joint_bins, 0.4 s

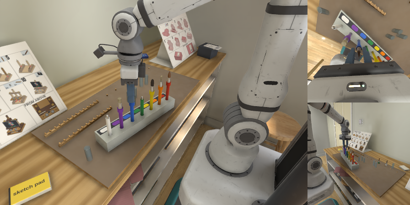R joints -17 -2 121 0 61 -16, 408 108 166, 0 0 -100, 54 -84 0, 24. Torso joints 345. Base. Camera 111 499 502, 38 -71 -59, -86 -50 5

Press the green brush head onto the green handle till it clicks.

138 124 101 128 160 110 55 128 128 128 128
